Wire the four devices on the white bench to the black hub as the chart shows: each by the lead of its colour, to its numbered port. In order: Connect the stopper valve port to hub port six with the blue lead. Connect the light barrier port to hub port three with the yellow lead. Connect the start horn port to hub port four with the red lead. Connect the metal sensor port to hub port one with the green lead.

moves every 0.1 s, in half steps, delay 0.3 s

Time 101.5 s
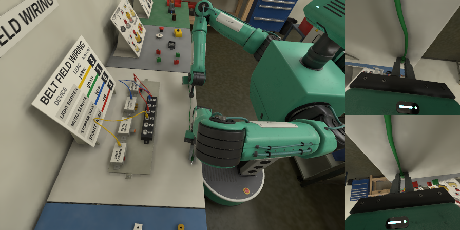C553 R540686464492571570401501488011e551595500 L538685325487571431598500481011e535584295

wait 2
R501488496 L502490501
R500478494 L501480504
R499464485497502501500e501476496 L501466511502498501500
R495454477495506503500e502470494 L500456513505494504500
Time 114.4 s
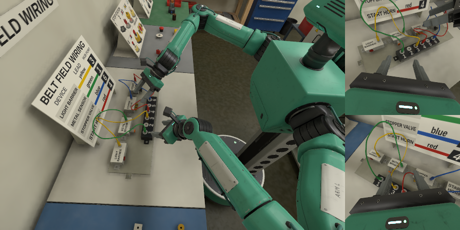C553 R472645387441570461445500583060e544596489 L499646341442569543559500580060e570590238

R534474530 L534476473
R520486517 L520484485
R510494509 L508492494
hold
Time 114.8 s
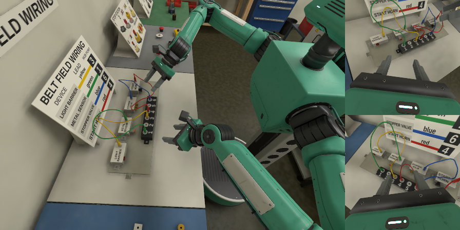C553 R483637397441570461445500583060e552591501 L510638332442569543559500580060e586591228

L502498501
R502498501
hold
hold
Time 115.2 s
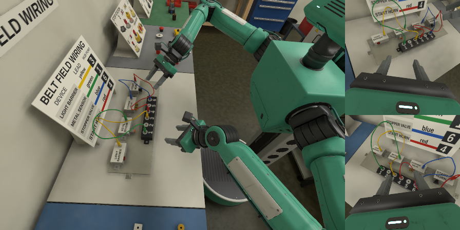C553 R485636398441571461445500583060e555590503 L511637331442569543560500580060e589592227

hold
hold
hold
L502498501
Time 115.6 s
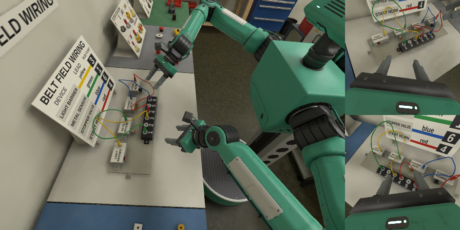C553 R485636398441571461445500583060e554590503 L511637330442569543559500580060e590592227

hold
hold
hold
hold
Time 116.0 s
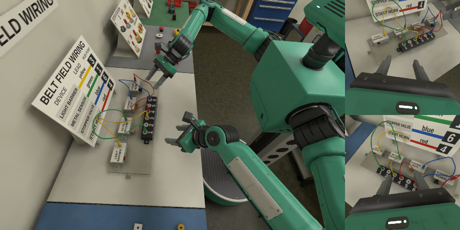C553 R485636398441571461445500583060e554590503 L511637330442569543559500580060e590592227

done
